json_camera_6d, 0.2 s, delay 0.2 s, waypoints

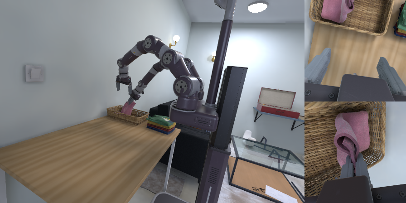R -214 10 1355, -58 71 39, -70 -68 20, 8. L -215 -81 1122, -8 82 56, 90 29 -31, 94. Base. Camera 463, 14 -97 -19
{"right": {"position": [-0.214, 0.010, 1.355], "rotation": [-0.411, 0.153, -0.899, -0.701, -0.683, 0.204], "gripper": 0.008}, "left": {"position": [-0.215, -0.081, 1.122], "rotation": [0.421, -0.484, 0.767, 0.904, 0.294, -0.311], "gripper": 0.094}, "base": [0.000, 0.000, 0.000]}

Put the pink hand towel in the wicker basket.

{"right": {"position": [-0.197, 0.036, 1.351], "rotation": [-0.408, 0.142, -0.902, -0.754, -0.609, 0.245], "gripper": 0.006}, "left": {"position": [-0.215, -0.081, 1.122], "rotation": [0.414, -0.485, 0.771, 0.907, 0.290, -0.305], "gripper": 0.094}, "base": [0.001, 0.001, -0.001]}
